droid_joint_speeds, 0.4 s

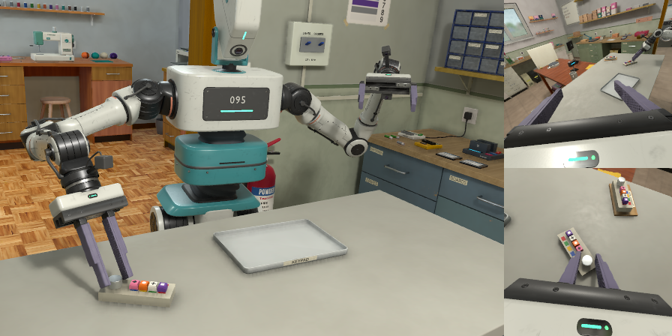R joints 51 65 -38 86 80 -67 -12, 604 -417 44, 55 23 -80, 39 -92 0, 35. L joints -4 56 68 126 -67 88 -15, 358 360 308, 76 -58 -30, -62 -78 -7, 128. Torso joints 343. Base. Camera 1401 -536 518, -86 41 -30, 41 91 7

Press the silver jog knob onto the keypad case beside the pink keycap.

[-0.02, 0.30, 0.20, 0.40, 0.20, -0.04, 0.19, 0.41, 0.00, 0.00, 0.00, 0.00, 0.00, 0.00, 0.00, 0.00, 0.000, 0.000, 0.000, 0.000]
